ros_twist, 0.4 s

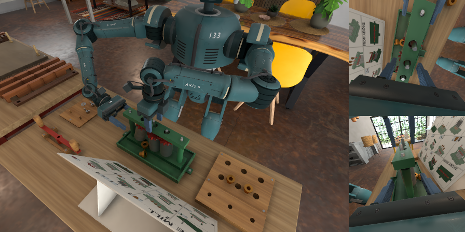R 432 -153 913, 17 96 -23, 98 -16 7, 70. L 456 -31 983, -1 -2 -100, -99 14 1, 54. Base. Camera 846 181 1475, -66 -24 -72, -38 92 5

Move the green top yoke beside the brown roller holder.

right_twist: {linear: {x: 0.017, y: 0.063, z: -0.011}, angular: {x: -0.03, y: -0.01, z: 0.00}}
right_gripper: {position: 0.062}
left_twist: {linear: {x: 0.000, y: 0.000, z: 0.000}, angular: {x: 0.00, y: 0.00, z: 0.00}}
left_gripper: {position: 0.054}
cmd_vel: {linear: {x: 0.000, y: 0.000}, angular: {z: 0.000}}
